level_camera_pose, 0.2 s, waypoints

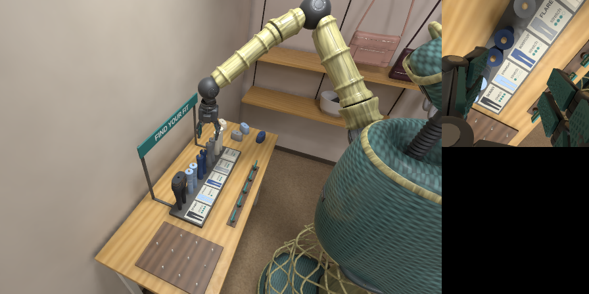R -35 655 819, -1 100 0, 99 1 -12, 68. Camera 963, 2 67 74, 100 -4 0
R491664455499600500599501488068

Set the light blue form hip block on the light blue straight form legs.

R498666466499600500600501495068
